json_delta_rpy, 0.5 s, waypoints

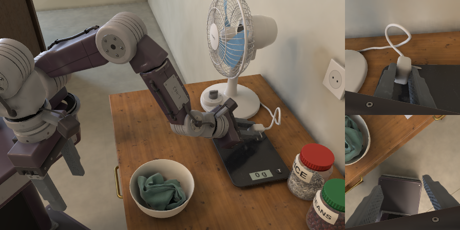R 360 -27 213, 13 5 -99, 35 -94 0, 71. L 561 474 61, 43 76 -49, 69 -62 -38, 23. Camera 729 -243 711, -40 65 -65, 85 53 0

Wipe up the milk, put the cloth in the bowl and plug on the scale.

{"right": {"rotation": {"roll": -0.2, "pitch": -0.3, "yaw": 0.3}}, "left": {"position": {"x": -1.6, "y": -7.7, "z": -6.6}, "rotation": {"roll": -7.9, "pitch": -18.8, "yaw": 6.4}, "grip": 0.12}}
